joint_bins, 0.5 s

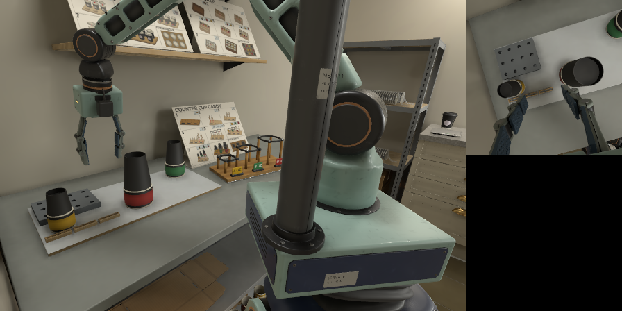R joints -49 36 21 88 -25 49 45, 331 522 211, 19 13 -97, 58 -82 1, 73. Torso joints 393. Camera -369 276 445, 93 -16 -33, -16 -99 4

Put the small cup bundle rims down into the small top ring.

97 172 132 70 117 151 144 135 128
